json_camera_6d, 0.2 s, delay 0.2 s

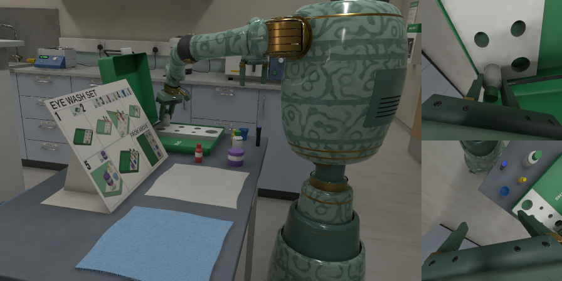R 175 -241 1461, -3 95 30, -79 16 -59, 110. L -197 -101 1534, -26 85 46, -66 19 -72, 36. Base. Camera 1249, 3 -95 -30
{"right": {"position": [0.175, -0.241, 1.461], "rotation": [0.611, 0.253, -0.750, -0.791, 0.156, -0.592], "gripper": 0.110}, "left": {"position": [-0.197, -0.101, 1.534], "rotation": [0.703, 0.493, -0.513, -0.664, 0.194, -0.722], "gripper": 0.036}, "base": [0.000, 0.000, 0.000]}

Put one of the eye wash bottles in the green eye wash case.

{"right": {"position": [0.175, -0.241, 1.462], "rotation": [0.611, 0.253, -0.750, -0.791, 0.156, -0.592], "gripper": 0.110}, "left": {"position": [-0.197, -0.091, 1.537], "rotation": [0.703, 0.493, -0.513, -0.664, 0.194, -0.722], "gripper": 0.031}, "base": [0.000, 0.000, 0.000]}
